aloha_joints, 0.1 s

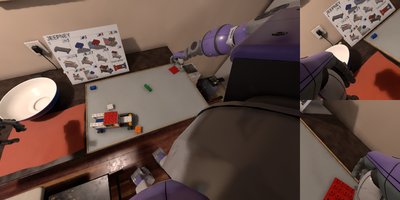R joints 86 79 -108 68 133 -13 -37, 438 -572 53, 0 0 -100, 100 -9 0, 44, tips 15 7 120, 15 87 121, 6 44 74, -10 40 66. L joints 84 71 -75 100 80 -43 -2, 515 303 176, 0 0 -100, -86 50 0, 24, tips 15 -27 124, 24 -67 126, 7 -66 125, -10 -40 66. Torso joints 465. Base. Head -41 61. Camera 120 -43 584, 37 -32 -87, -66 -75 0
[1.463, 1.237, -1.315, 1.739, 1.403, -0.746, -0.042, 0.25, 0.015, -0.027, 0.124, 0.024, -0.067, 0.126, 0.007, -0.066, 0.125, -0.010, -0.040, 0.066, 1.500, 1.375, -1.887, 1.188, 2.321, -0.223, -0.638, 0.45, 0.015, 0.007, 0.120, 0.015, 0.087, 0.121, 0.006, 0.044, 0.074, -0.010, 0.040, 0.066, 0.465, 0.000, 0.000, 0.000, -0.716, 1.065]

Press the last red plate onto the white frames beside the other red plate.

[1.463, 1.236, -1.315, 1.739, 1.403, -0.746, -0.042, 0.25, 0.015, -0.027, 0.124, 0.024, -0.067, 0.126, 0.007, -0.067, 0.125, -0.010, -0.040, 0.066, 1.463, 1.364, -1.859, 1.173, 2.356, -0.218, -0.673, 0.46, 0.015, 0.007, 0.120, 0.015, 0.087, 0.120, 0.006, 0.044, 0.075, -0.010, 0.040, 0.066, 0.465, 0.000, 0.000, 0.000, -0.716, 1.064]
